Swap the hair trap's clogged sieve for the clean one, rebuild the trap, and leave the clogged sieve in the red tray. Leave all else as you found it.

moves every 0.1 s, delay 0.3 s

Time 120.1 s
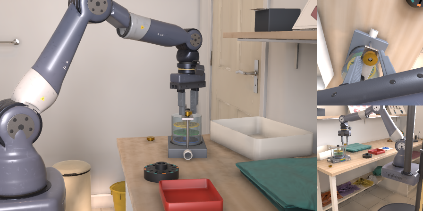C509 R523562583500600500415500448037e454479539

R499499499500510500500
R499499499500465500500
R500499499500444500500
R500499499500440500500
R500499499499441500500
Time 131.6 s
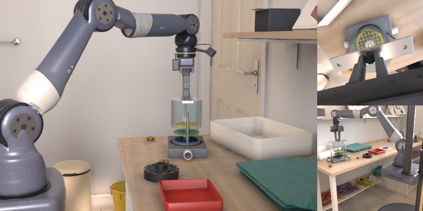C509 R522547601500600500499500400020e456484548

R503457479
R504470469
R505486461
R506499457
R507510458
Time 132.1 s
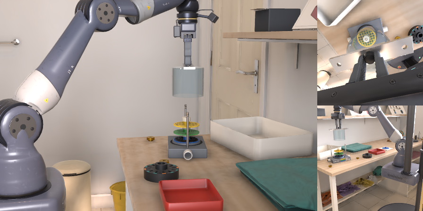C509 R524522594500600500499500400020e457484546

R506515460
R506519462
R506522462
R505526466
R504528471
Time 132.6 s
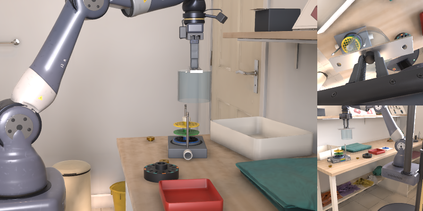C509 R527525573500600500499500400020e453476534

R503528477
R502526482
R501526487
R501527490
R501529492
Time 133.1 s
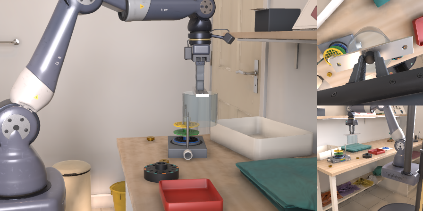C509 R530540558500600500499500400020e451473527

R500528494
R499529497
R499529499
R500528499
R499526499
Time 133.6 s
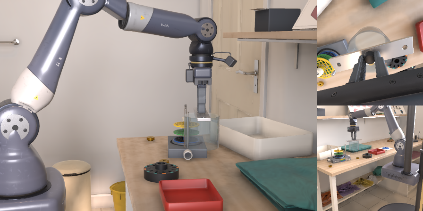C509 R530556553500600500498500400020e453474526

R499520499
R499513500
hold
R499500499
R499499499
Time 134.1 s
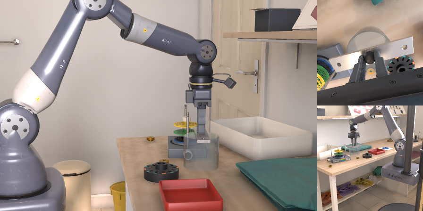C509 R530570553500600500498500400020e457477527

hold
R499499499500500500518
hold
hold
hold
hold
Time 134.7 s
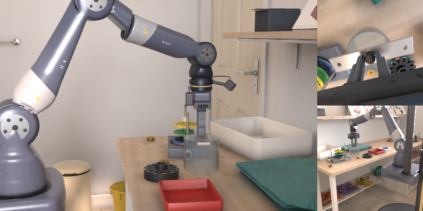C509 R530571553500600500498500400030e458477527

hold
R500500500
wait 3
R499492500
R499483500500501500500
R499471502500507500500
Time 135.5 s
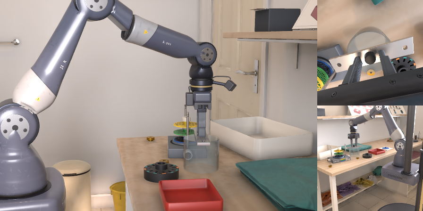C509 R530571553500600500498500400038e458477527

R498463505500513500500
R497464511500516500500
R496471518500517500540
R494482526500517500540
R493491533500518500540
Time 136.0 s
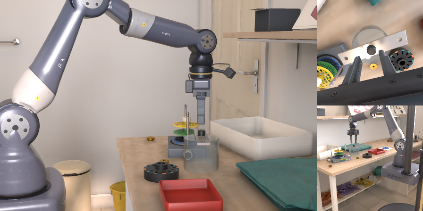C509 R530560555500600500488500401038e455475527

R493503540501517500540
R492510545501517500540
R491515546500516500536
R491517546500516500500
R492517545501515500500
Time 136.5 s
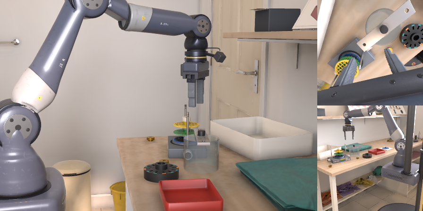C509 R527552571500600500457500410066e454476533

R492516542501514500500
R493511531501510500500
R496506518501507500500
R498502508
hold
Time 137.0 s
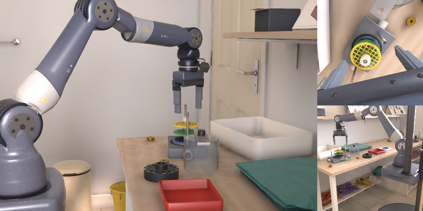C509 R523562595500600499433499426102e457484546

hold
hold
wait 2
R499499498
hold
hold
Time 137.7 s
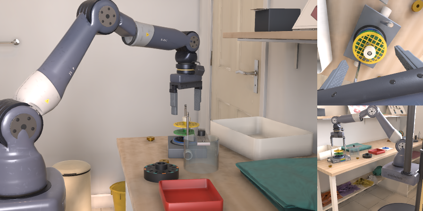C509 R522563601500600500428500430102e458486549

hold
R500507499
R500517499
R500529499
R500536499
R500531499
R499521499
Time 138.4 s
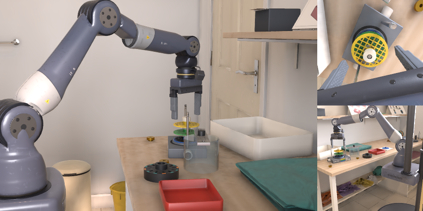C509 R522569601499600500428500430102e459487549

R499509499
hold
hold
hold
R499498499500500499475
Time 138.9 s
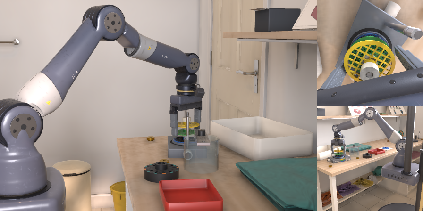C509 R523581601500600500428500430102e461490552

hold
hold
hold
hold
hold
hold
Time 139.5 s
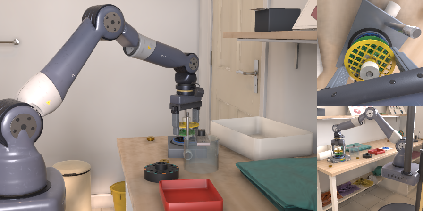C509 R522581601500600500428500430084e461490551

R500494499500500500490
R500487499
R499478499
R499472499
R499469499500499500500
R498468499500497500500
R495466499500494500500
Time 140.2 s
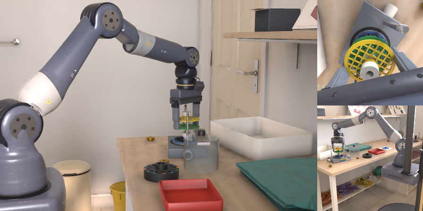C509 R523574601500600500428500430084e460489551

R491467500500491500500
R485478501500489500500
R479491502500489500500
R474508502500489501500
R470520503500490501500
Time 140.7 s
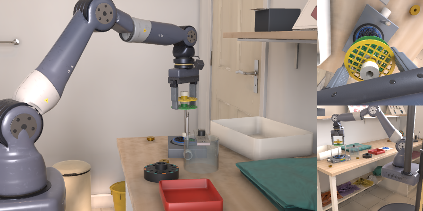C509 R520558601501600500436500423084e456484548

R469527504500491500500
R471529504500491500500
R471530503500492500500
R471530503501492500500
R471529503501492500500
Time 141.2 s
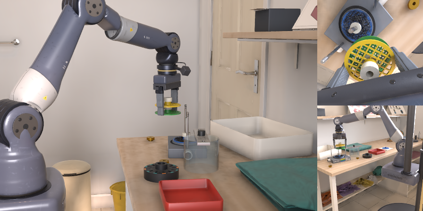C509 R505566603500600499452500412084e449479548

R472528503500492500500
R476528503500493500500
R482526502500494500500
R489525501500495501500
R495521500500496500500
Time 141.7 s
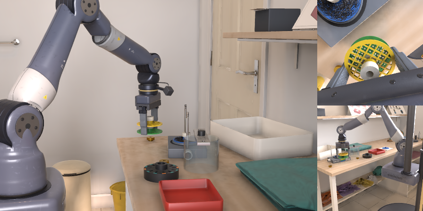C509 R490583606500600500466500406084e444478550

R498517499
R499512499
R500505499501500500500
R500501499
hold
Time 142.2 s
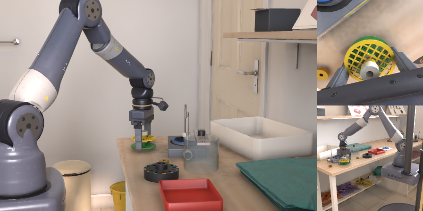C509 R486595606500600499473499404084e445482555

hold
hold
hold
R500499500
hold
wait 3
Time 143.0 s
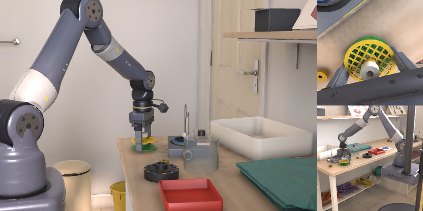C509 R486596606500600500473500404084e446482555

R500500499
R500501499
R499502499
R499503499
R500503499
R500499499
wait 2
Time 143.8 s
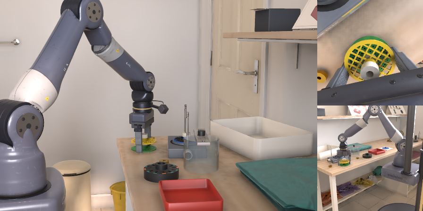C509 R486597606500600500473500404084e446483556

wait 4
R500500499
R500501499500500500518
hold
hold
hold
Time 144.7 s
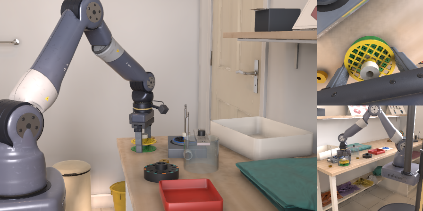C509 R486597606500600500473500404085e446483556

hold
hold
R499494498
R499485498
R500471499
R500460499
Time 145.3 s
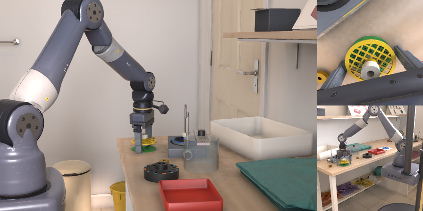C509 R486597607500600500473499404102e446483556

R500453499
R501450499500501500500
R507451497500503500500
R516454496500503500460
R528465494500503500460
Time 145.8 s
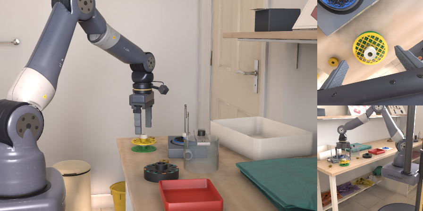C509 R486578606500600500473500404102e441477550

R538477493500503500460
R544491492500502500460
R547501492500502500460
R545508492500502500500
R542510492500502500500
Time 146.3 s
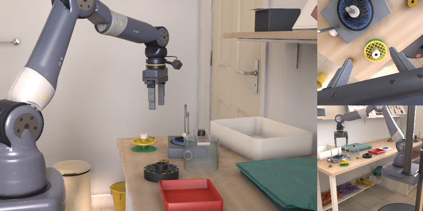C509 R500559604500600500467500405077e443475545

R530508494
R520505496500501499500
R509502498
hold
hold
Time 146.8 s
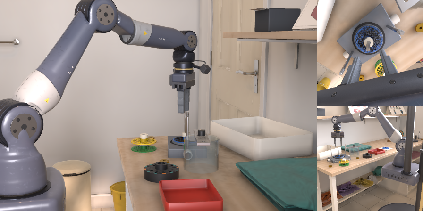C509 R521563601499600500465500406041e457485549

hold
hold
R499504499
R499511499
R499522499
R499530498
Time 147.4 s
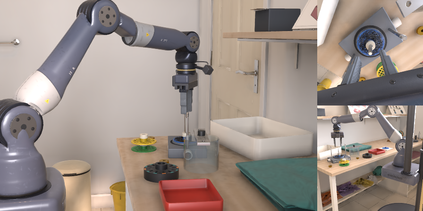C509 R523564601500600500464500407041e458486549

R500532499
R500530499
R499522499
R499513499
R499505499
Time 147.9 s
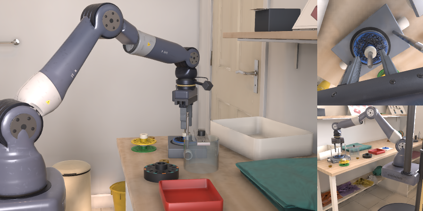C509 R523578601500600500464500407041e460489551

hold
hold
hold
R500499499500500500479
hold
hold
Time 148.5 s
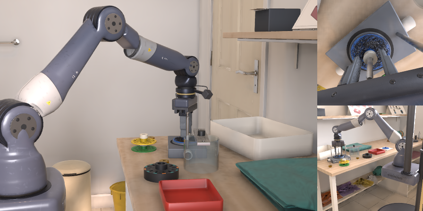C509 R522583601500600500464500407041e462491552

hold
hold
hold
R499499499500500500494
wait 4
R499490499
R499479499
R499464499
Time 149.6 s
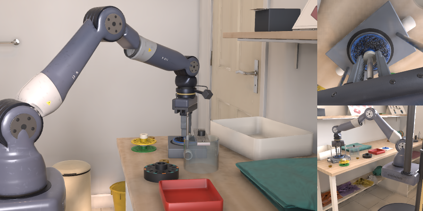C509 R523583601500600500464500407025e462491552

R499452498
R498444498
R496445497
R490454492
R484470486
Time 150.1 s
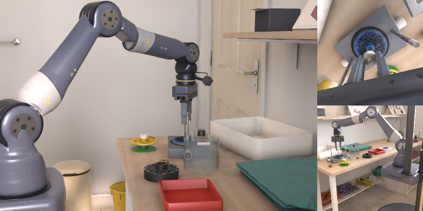C509 R523569601500600500464500407025e459487550

R476497480
R471521476
R471536476
R472541478
R472544478
